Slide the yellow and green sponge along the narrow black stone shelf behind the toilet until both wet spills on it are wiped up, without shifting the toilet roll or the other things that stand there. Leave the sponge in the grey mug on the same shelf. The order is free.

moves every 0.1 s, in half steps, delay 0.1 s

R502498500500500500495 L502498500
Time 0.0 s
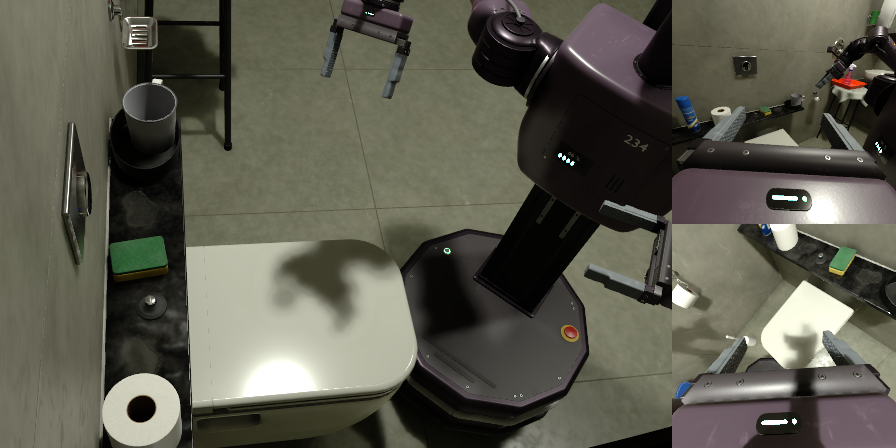C555 R539711464482577439420525555110e595696556 L618692384408507539540503592110e702756368

R492506496502504500500
R477520485502508502500
R457536474504514502500
R439546465506520502500 L502500502
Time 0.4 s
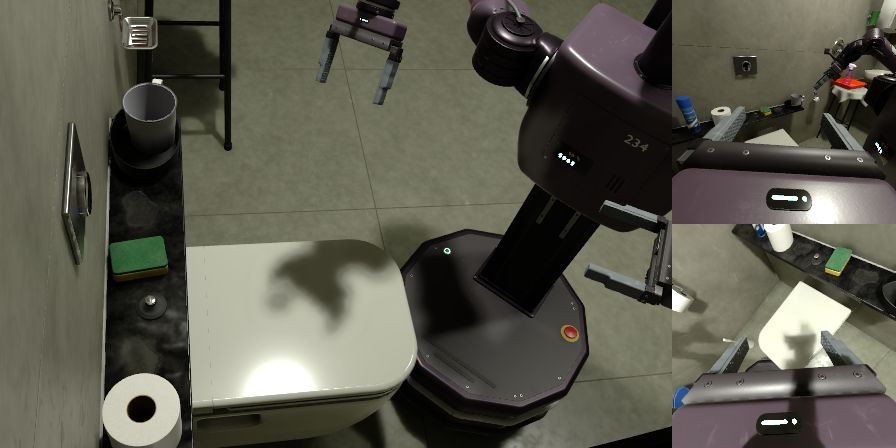C555 R535715461479578441423524559105e593695556 L618692384408507540540502592110e702755368

R434552459508524502500
R432554459508524502500
R432554459508524502500
R432554459508524504500
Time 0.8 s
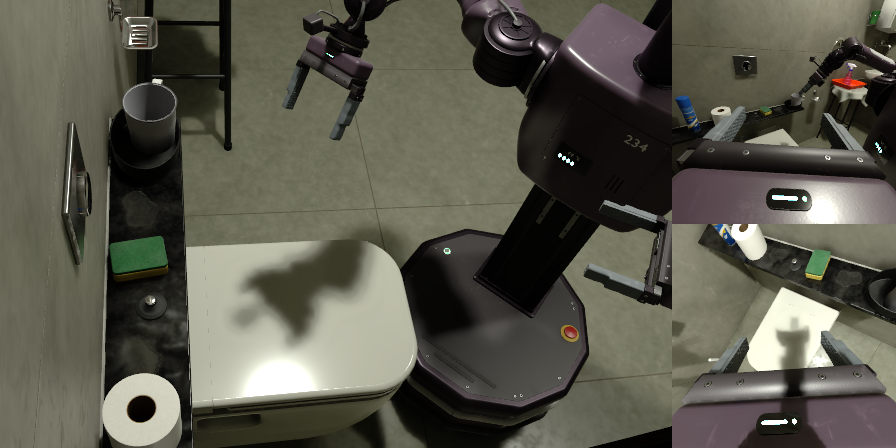C555 R520726453469581450434520572105e578689552 L618692384408507539540502592110e702756368

R432554459508524504500e410496452
R434554461506524504500e412510444
R432554461506526504500
R432552461508526504500
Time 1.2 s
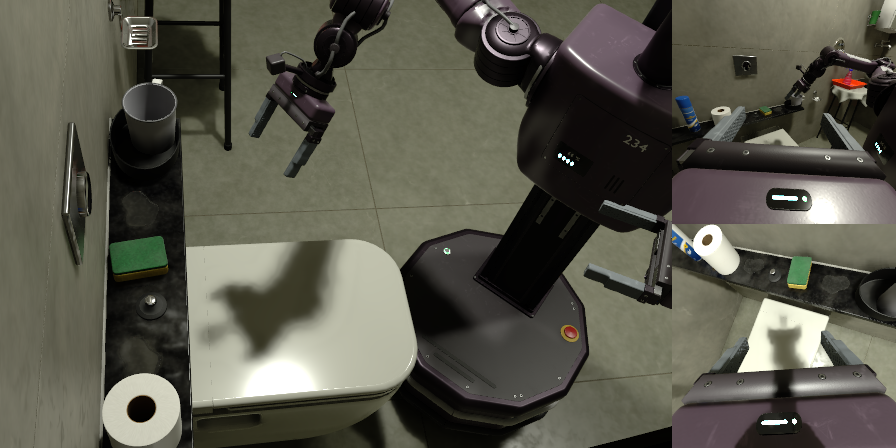C555 R505739444460583460447514584105e559688542 L618692384408507539540502592110e702756368

R434552459508524502500
R434552459508524502500
R434554461508524504500
R434554461508524504500
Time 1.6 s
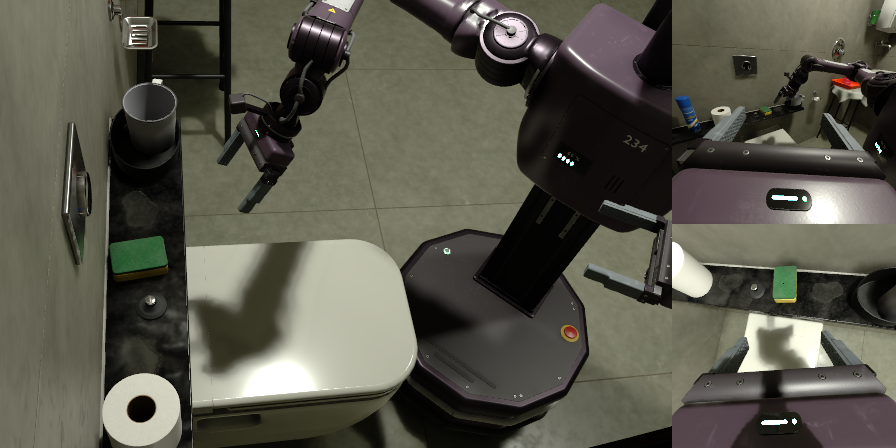C555 R490751434452584474463508593105e543694526 L618692384408507539540502592110e702756368

R434552461508524504500
R434552459508524504500
R443546466508520502500
R457534474506516502500
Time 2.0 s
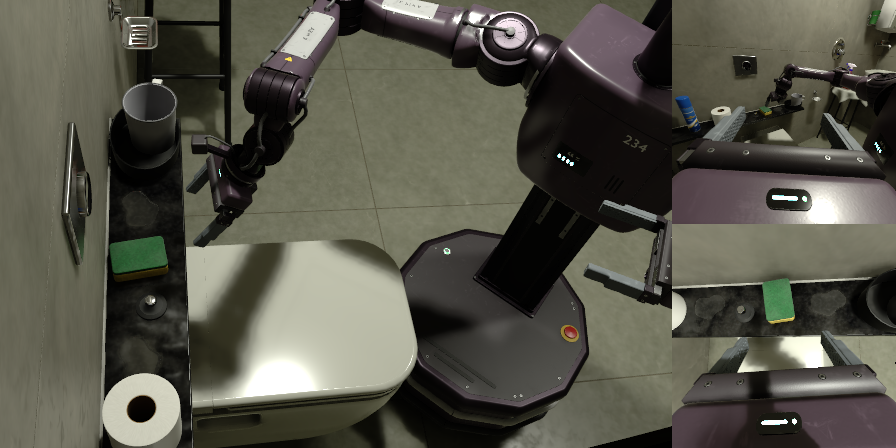C555 R475763426448584487480502598105e533704508 L618692384408507539540502592110e702756368

R473518485502512502500
R490506494
R500498500500500502500
hold
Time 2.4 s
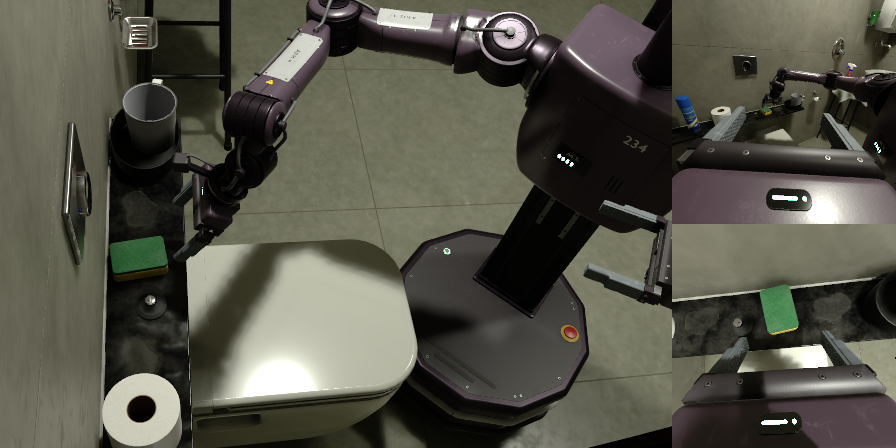C555 R470767423446584492486500599105e530708498 L618692384408507539540502592110e702756368

hold
hold
hold
R502494500
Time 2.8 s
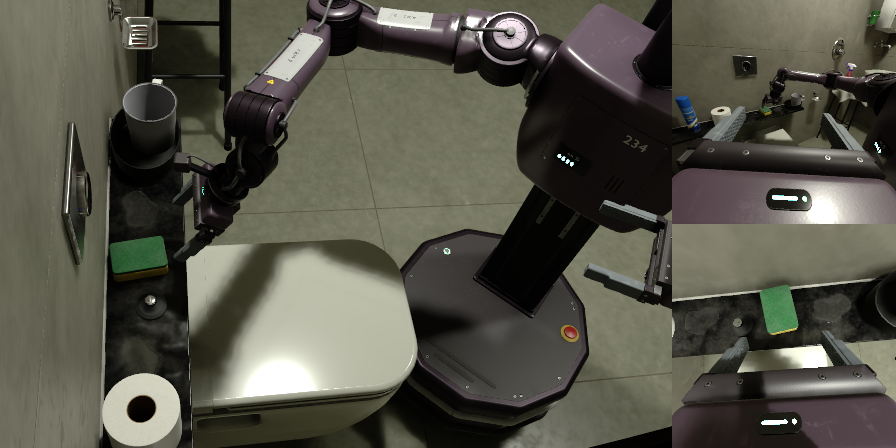C555 R470767423446584492486500599105e531708499 L618692384408507539540502592110e702756368

hold
hold
R502500500
R494512500
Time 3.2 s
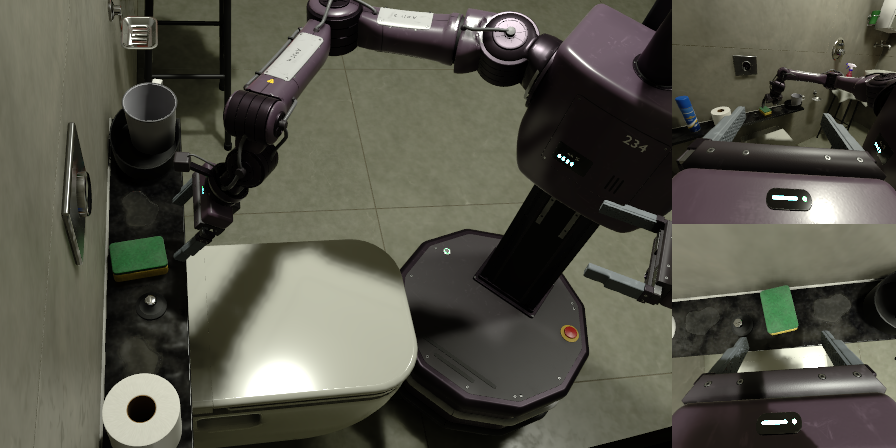C555 R470767423446584492486500599105e531707499 L618692384408507540540502592110e702756368

R482528499500502500500
R470544499
R466554499
R468556499
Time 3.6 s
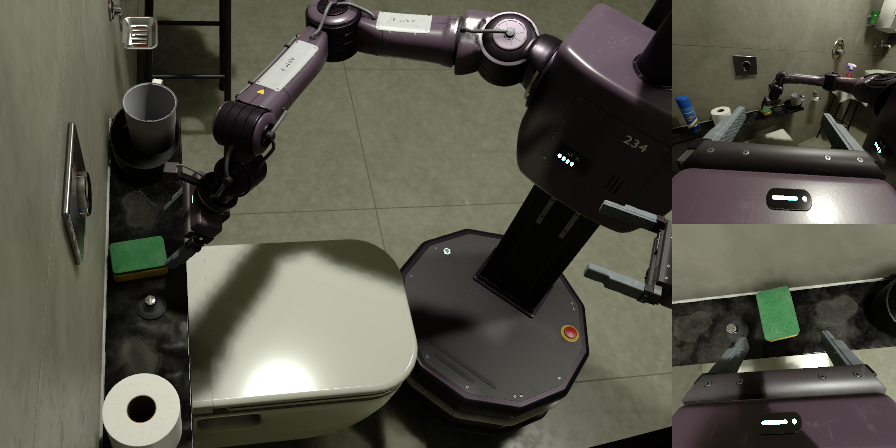C555 R465775422446584493487500599105e530709497 L618692384408507539540502592110e702756368

R474552499
R482538497
R490526500
R496512500
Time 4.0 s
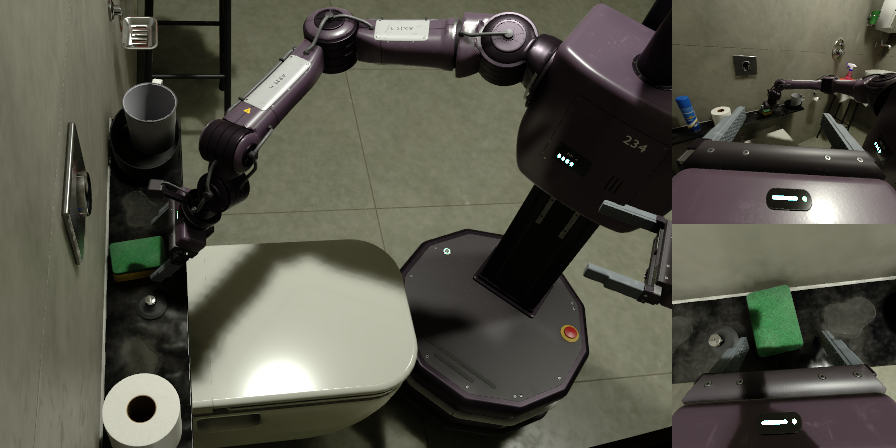C555 R459785422446584493487500599105e530713494 L618692384408507539540502592110e702756368

hold
hold
R502496502500502502460
R502496502500502500460
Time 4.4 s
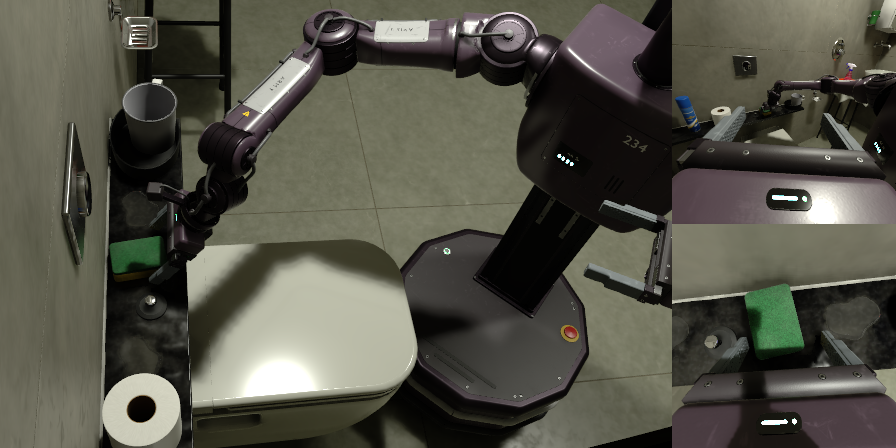C555 R459786422446584493487500599105e531714493 L618692384408507539540502592110e702756368

R502498500500500500460
hold
R504498500500500500460
R504496500500500500470
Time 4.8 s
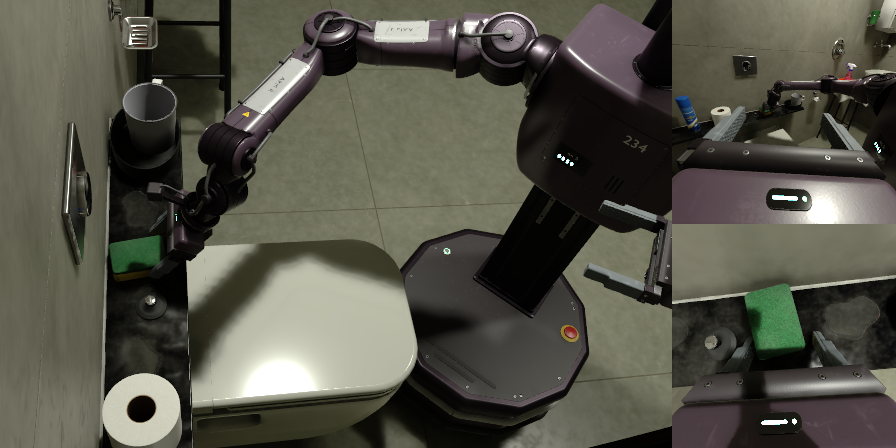C555 R459786422446584493487500599074e531714493 L618692384408507539540502592110e702756368

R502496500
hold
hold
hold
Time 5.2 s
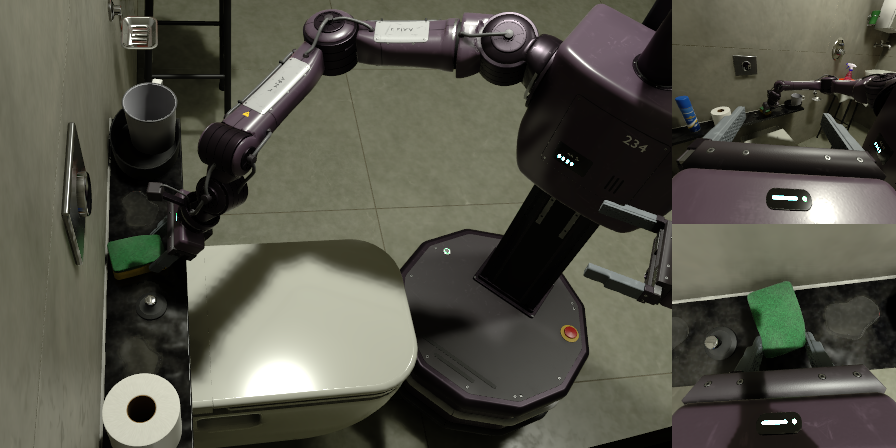C555 R459786422446584493487500599053e531714493 L618692384408507540540502592110e702756368

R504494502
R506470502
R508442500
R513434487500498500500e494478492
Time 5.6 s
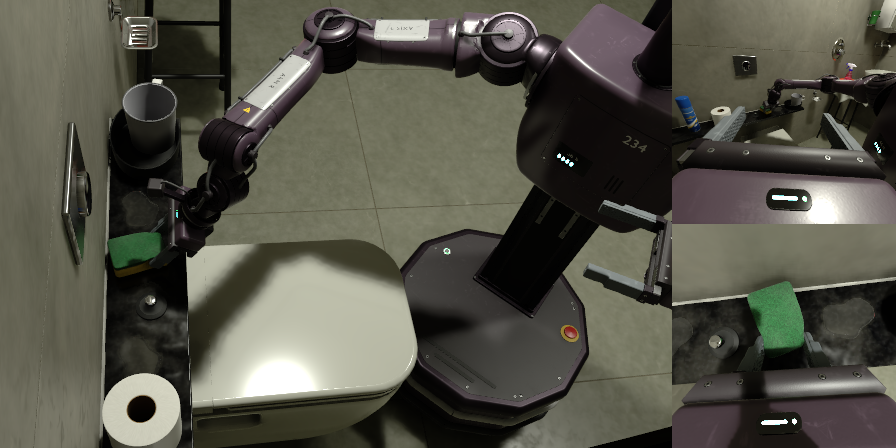C555 R459782422446584493487500599054e530713494 L617692384408507540540502592110e702756368

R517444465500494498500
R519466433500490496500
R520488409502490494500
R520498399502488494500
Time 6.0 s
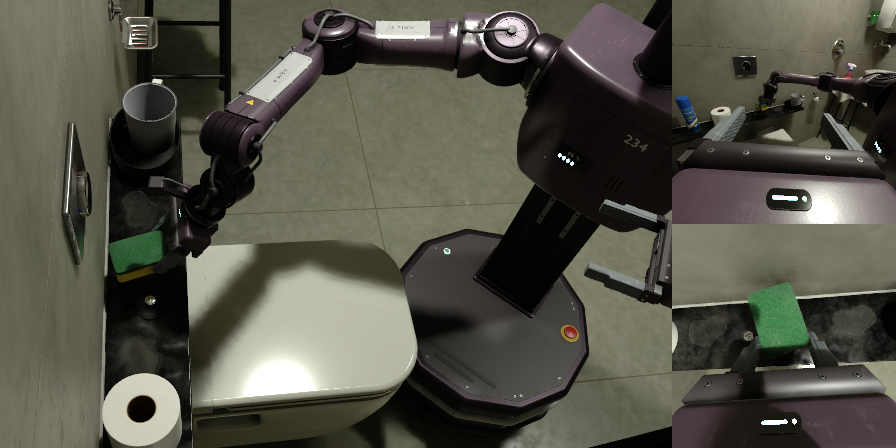C555 R463773412448585490482500598065e529710489 L618692384408507539540503592110e702756368

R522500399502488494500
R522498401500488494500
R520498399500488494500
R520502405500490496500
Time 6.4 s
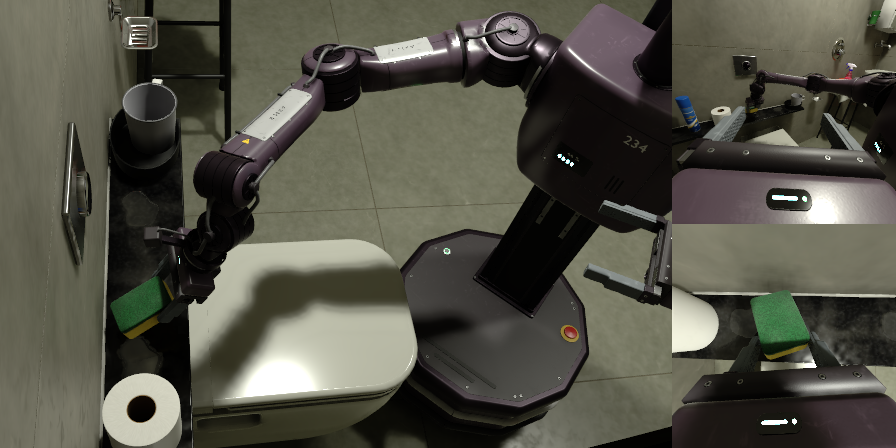C555 R467773389454588487473500596067e530711469 L618692384408507539540502592110e702756368

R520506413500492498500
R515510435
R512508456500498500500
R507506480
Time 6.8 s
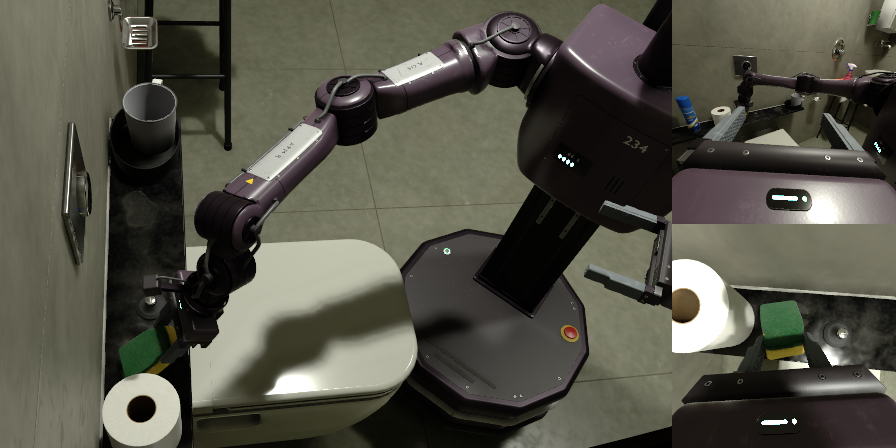C555 R470775372456589486469500595052e536709449 L618692384408507539540502592110e702756368

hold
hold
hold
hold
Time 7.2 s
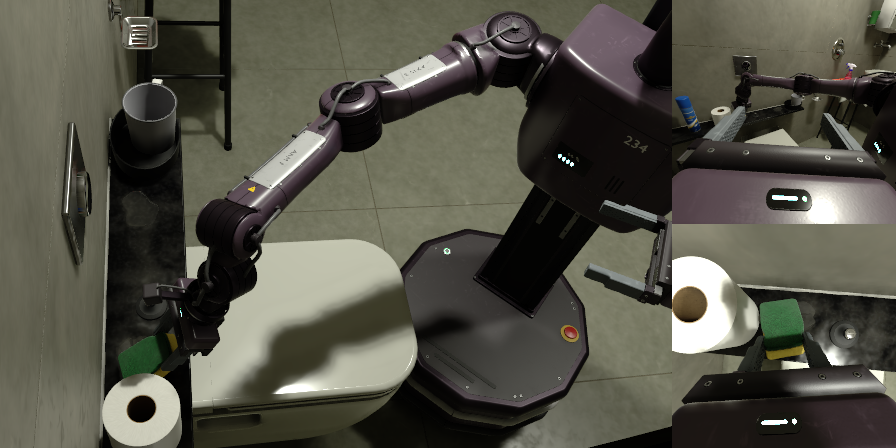C555 R470776370456589485468500595052e538709446 L618692384408507539540502592110e702756368

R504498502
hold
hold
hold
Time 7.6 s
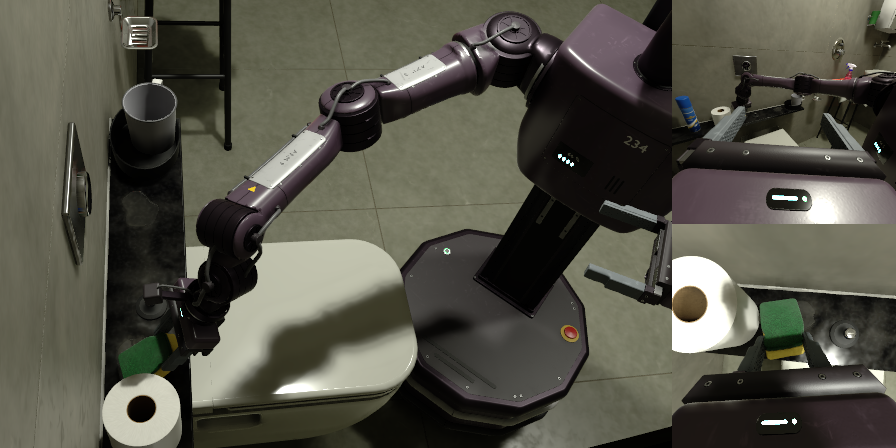C555 R470776370456589485468500595052e538709446 L618692384408507539540502592110e702756368

R508506502
R514514503
R520522503500502500500
R522528501
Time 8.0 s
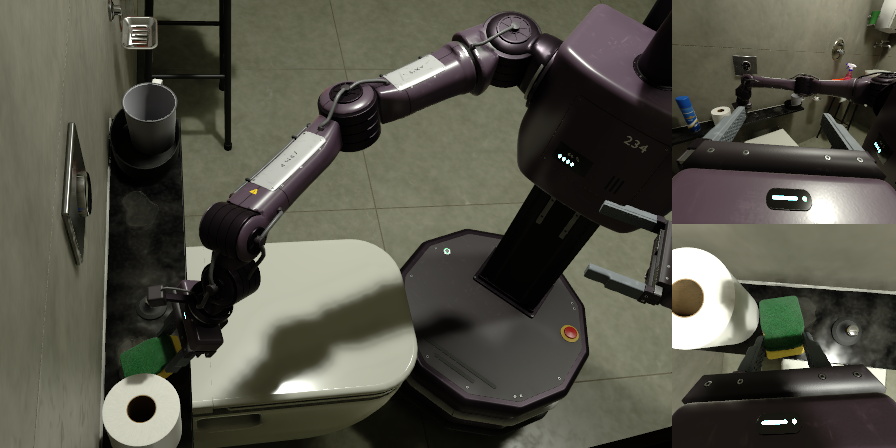C555 R472778370456589486469500595052e537710447 L618692384408507540540502592110e702756368

R518534501500502500500
R514536501
R510530500498502500500
R506522500
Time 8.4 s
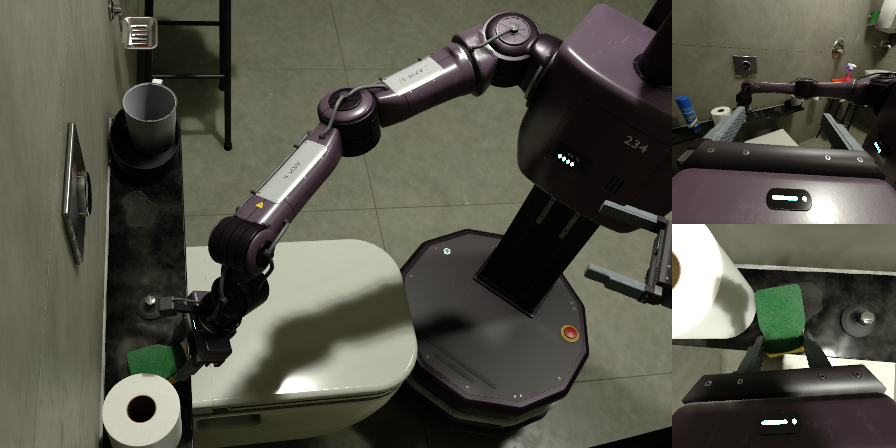C555 R475785370456589486470500595052e538714447 L618692384408507540540502592110e702756368

R504512502500502500500
hold
hold
R500504502500500500492
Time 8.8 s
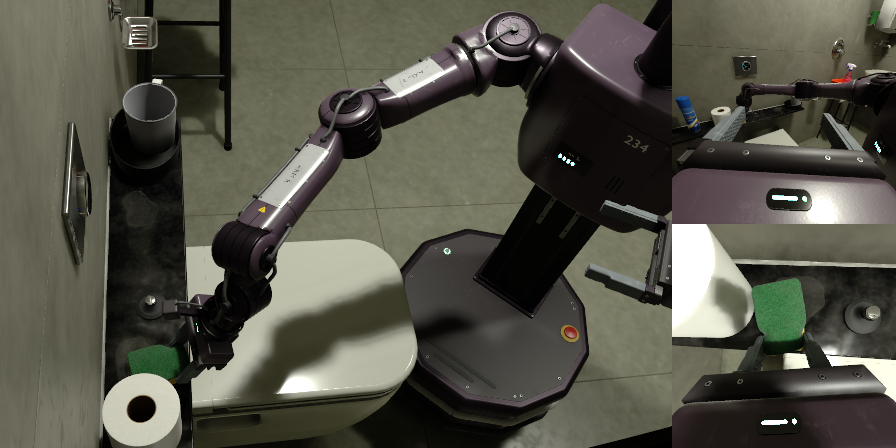C555 R476787370455588487472500596052e538715447 L618692384408507539540502592110e702756368

hold
R502502502500498498492
hold
hold
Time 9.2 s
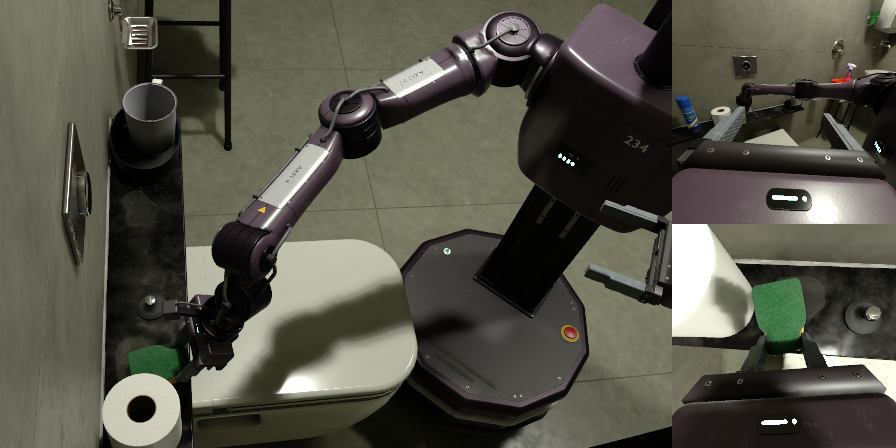C555 R476787370455588486471500596046e538715447 L618692384408507539540502592110e702756368

hold
hold
hold
R498506510500504500500
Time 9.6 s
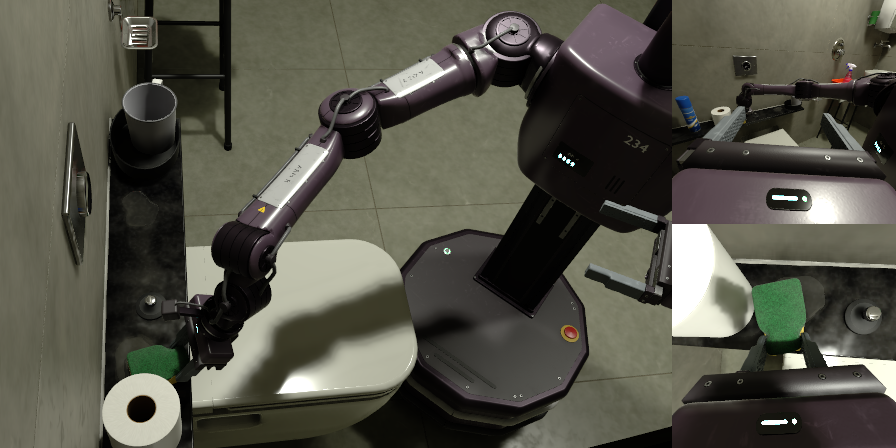C555 R476787370455588486471500596046e538715447 L618692384408507539540502592110e702756368

R495504520502510500500
R491486522502512498500
R485468523502516498500
R473468529500526500500
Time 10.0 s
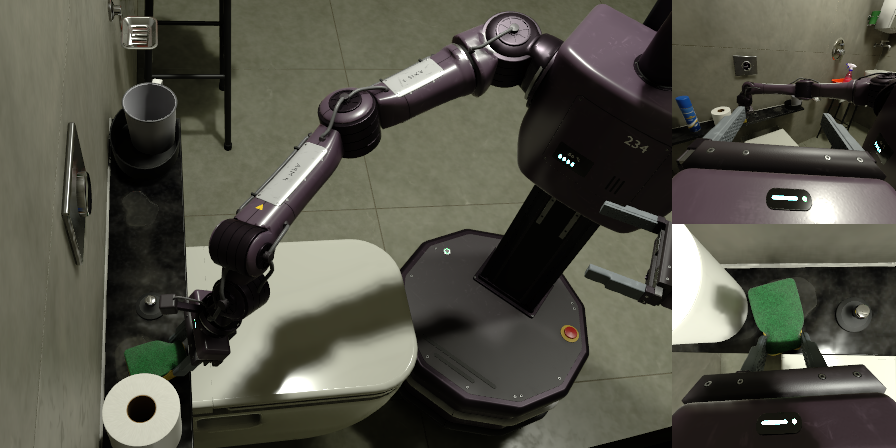C555 R474785373455589490478499597046e538715448 L618692384408507539540502592110e702756368

R469480533500536500500
R473504531500532500500
R483524519500520500500
R494530512500510500500
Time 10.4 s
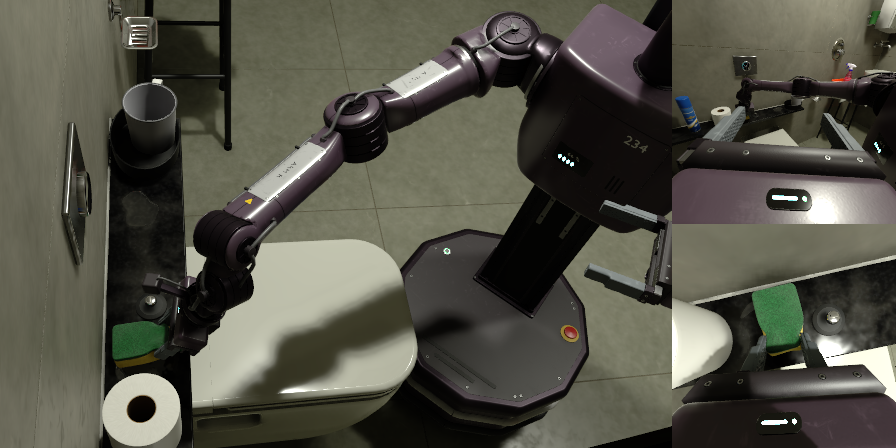C555 R467785379454589501501499600046e541712441 L618692384408507539540502592110e702756368

R502522506
R502514506
R502510504500498500500
R504506494500492500500
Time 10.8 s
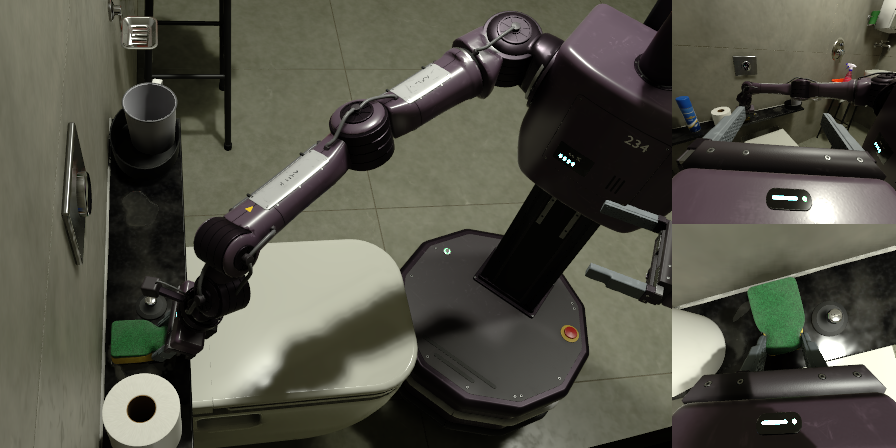C555 R467787379454589501503500600046e542712440 L618692384408507539540503592110e702756368

R507506486500484500500
R509504478500480498500
R511504474500480498500
R513504473498478500500
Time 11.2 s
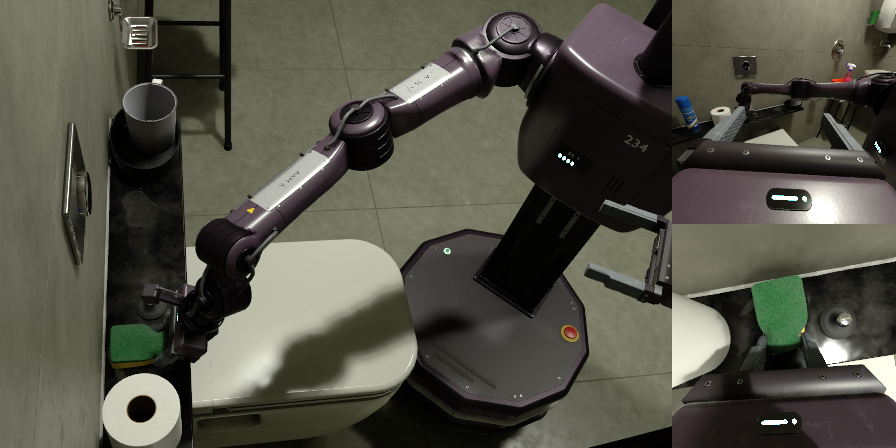C555 R468788376454589497492499600046e542713440 L618692384408507540540502592110e702756368

R513502475498478500500
R511486484498486498500
R508472488
R509472484500496498500
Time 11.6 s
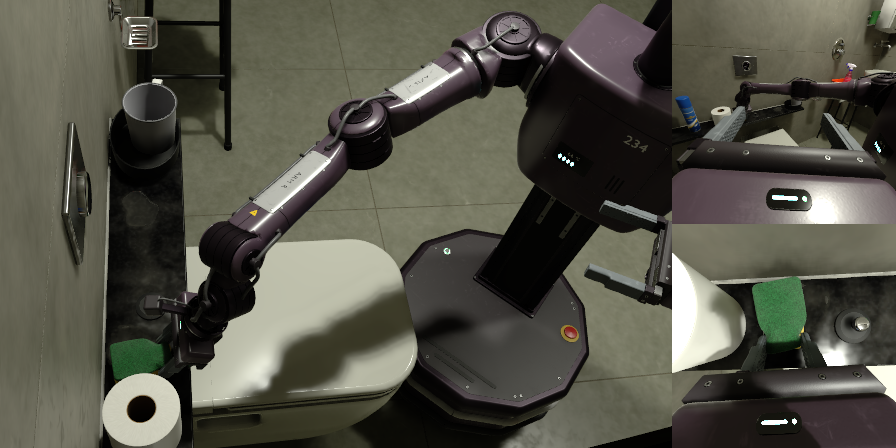C555 R469786371454589492481499598046e542712440 L618692384408507539540502592110e702756368

R511480480500496500500
R509500486
R504522498500498500500
R504526502
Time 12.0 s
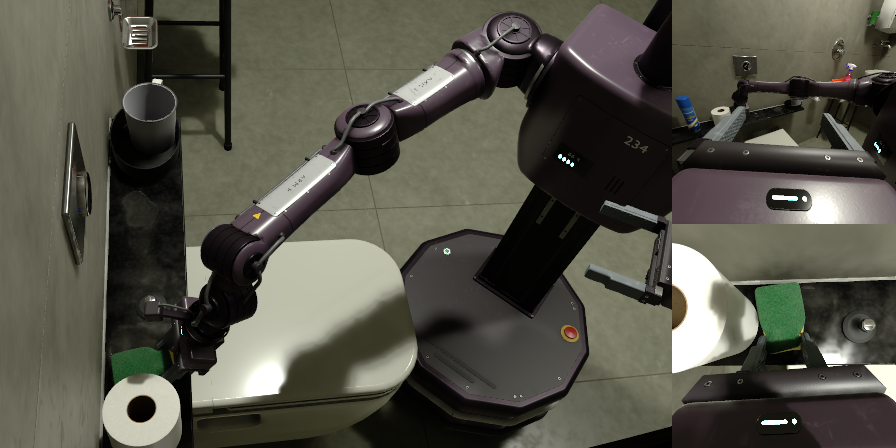C555 R470785367455589491479499598046e544710436 L618692384408507539540502592110e702756368

R504520504
R504512504
R504508506 L500500500
R501506516500504500500e489512516
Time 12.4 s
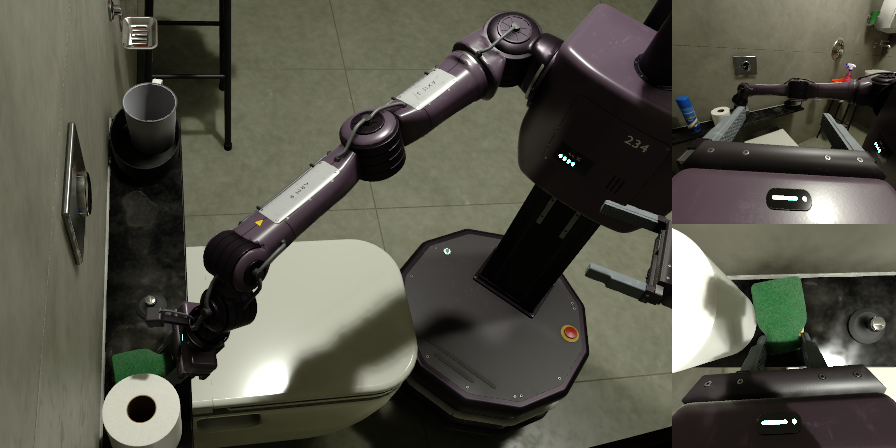C555 R471788367455589491478499598046e546711434 L618692384408507540540503592110e702756368

R499504528500508500500e481518531
R497504534500510498500e481514529
R496504538500510498500e485506523
R498504538500510500500
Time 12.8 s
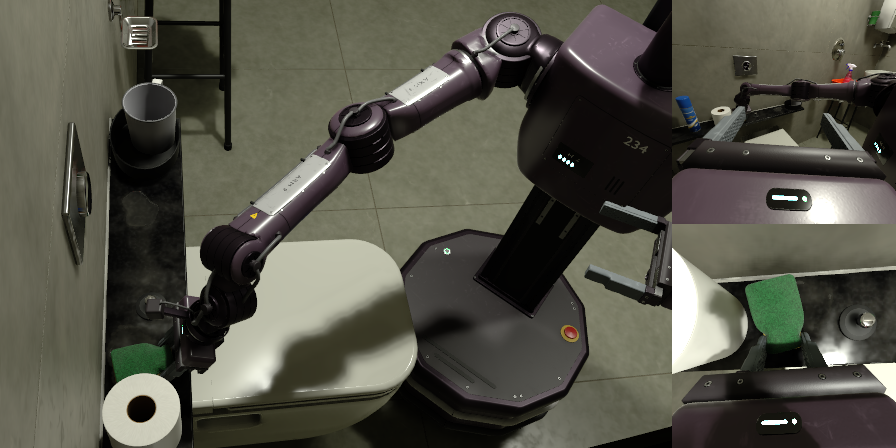C555 R470788371454589493483500599046e543714440 L618692383408507539540502592110e702756368

R499500536502510500500
R499482526
R499462516500502500500
R499452522498500506500
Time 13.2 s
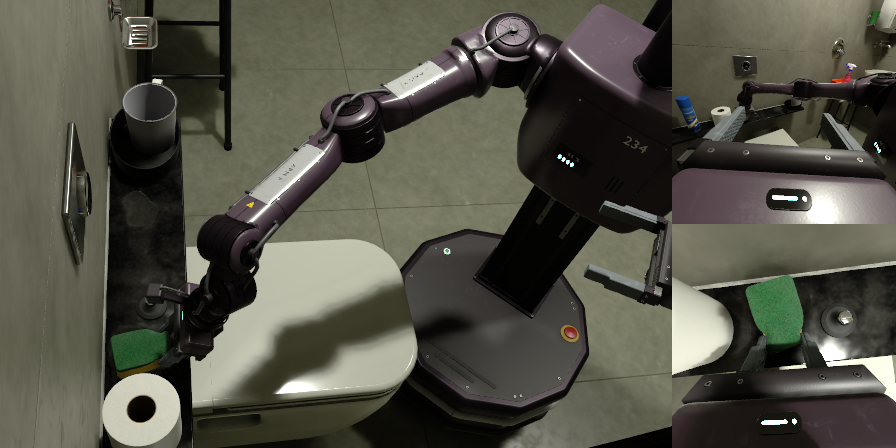C555 R469785376454589495488499599046e539714445 L618692384408507540540502592110e702756368

R499452532498500510500
R498464538498500510500
R499476532500500510500
R499488518500500506500
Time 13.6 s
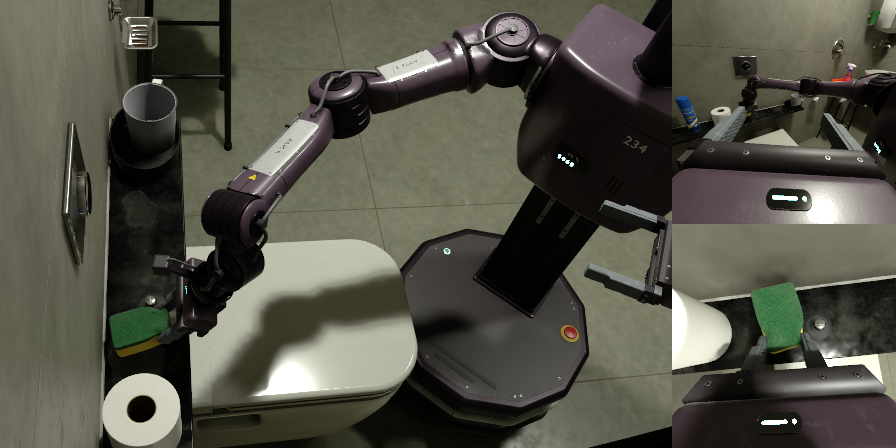C555 R468777383448585494488500599046e534714456 L618692384408507540540502592110e702756368

hold
R502498502
hold
hold
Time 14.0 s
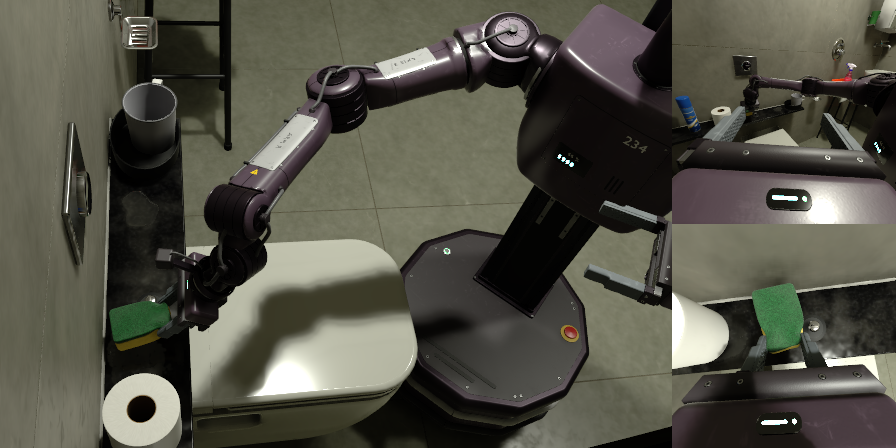C555 R468776384446584493488500599046e533714459 L618692384408507539540502592110e702756368

hold
hold
hold
R502498502
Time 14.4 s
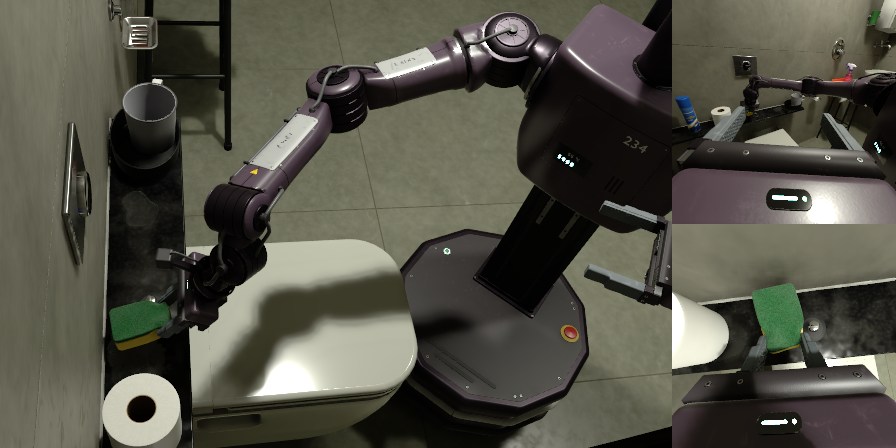C555 R468776384446584494488500599046e533714460 L618692384408507539540502592110e702756368

hold
hold
R497498528500504500500
R492496554500506500500
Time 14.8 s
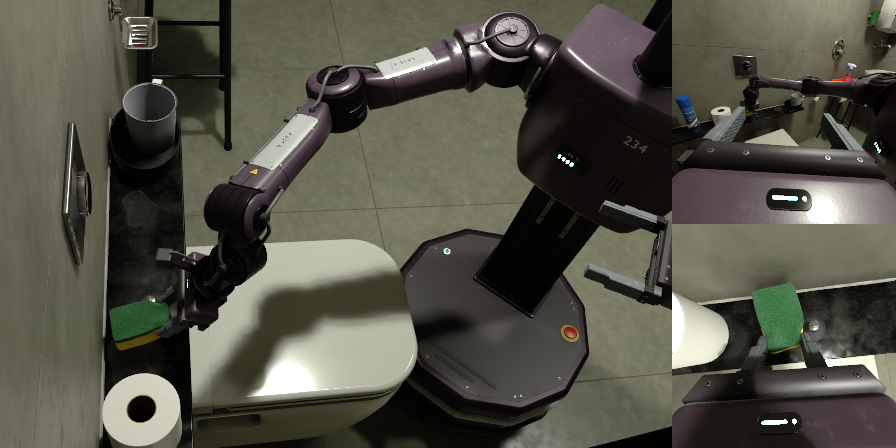C555 R468776385447584494489500599046e533714460 L618692384408507539540502592110e702756368

R489496580500508498500
R486496596500510496500
R484496605500512496500
R484494605500512496500
